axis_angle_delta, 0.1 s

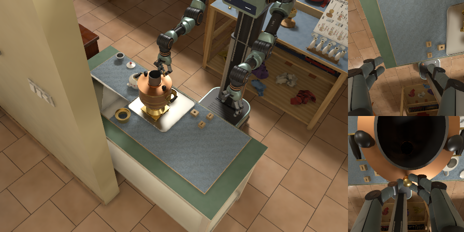R 652 -130 318, 0 0 -100, 0 -100 0, 9, tips 0 -13 146, 12 13 146, -12 13 147. L 661 333 381, 1 0 -100, -27 -96 -1, 92, tips 0 55 145, 12 -55 146, -12 -54 147. Base. Camera 1684 741 1664, -48 -37 -80, -64 77 4

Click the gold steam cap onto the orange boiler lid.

right position: -0.1 0.0 -0.5; gripper: 0.0; thumb: 0.0 1.6 -0.8; index: 0.0 -1.2 -0.5; middle: 0.0 -1.5 -0.6
left position: 0.0 0.0 0.0; gripper: 9.2; thumb: 0.0 0.0 0.0; index: 0.0 0.0 0.0; middle: 0.0 -0.1 0.0
base: 0.0 0.0 0.0
